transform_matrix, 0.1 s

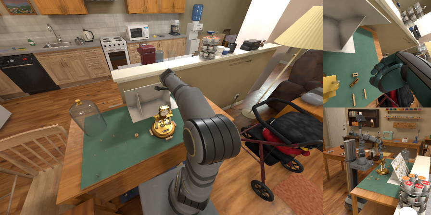R 453 -149 250, -14 -11 -98, 65 -76 0, 4, tips 13 36 102, 19 52 104, 5 52 104. Base. Camera 16 128 659, 68 -27 -68, -37 -93 0
matrix: 0.747 0.651 -0.136 0.453 0.641 -0.759 -0.113 -0.149 -0.177 -0.003 -0.984 0.250; gripper: 0.004; thumb: 0.013 0.036 0.102; index: 0.019 0.052 0.104; middle: 0.005 0.052 0.104
base: 0.000 0.000 0.000

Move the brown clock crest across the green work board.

matrix: 0.428 0.895 -0.122 0.449 0.859 -0.445 -0.254 -0.189 -0.282 0.003 -0.960 0.223; gripper: 0.020; thumb: 0.013 0.023 0.105; index: 0.020 0.056 0.106; middle: 0.006 0.056 0.106
